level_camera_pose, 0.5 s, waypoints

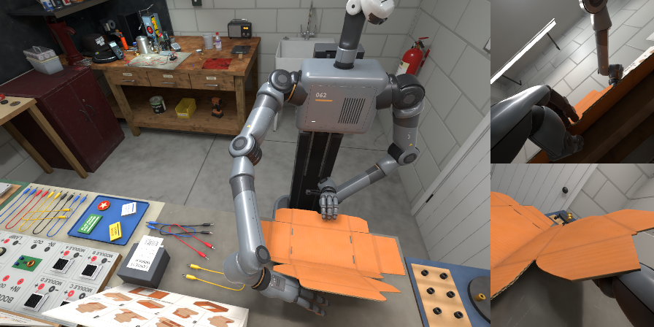R 104 789 229, 23 97 -6, 94 -24 -26, 28, tips 58 103 74, 33 142 96, 6 153 101, -22 144 97. L 285 825 516, -19 25 -95, 15 96 22, 22, tips 17 -27 123, 25 -66 125, 6 -66 124, -14 -66 121. Base. Camera 831, -3 70 71, 100 4 0
R526697307523597494594476474028t500500500i500500500m500500500r500500500 L571706379481525405515596522022t500500500i500500500m500500500r500500500 B500500500

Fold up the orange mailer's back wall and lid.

R526697307523597494594477474029t501500500i500501500 L573706388482525405514596523023i500498500m500498500r500499500 B500500501
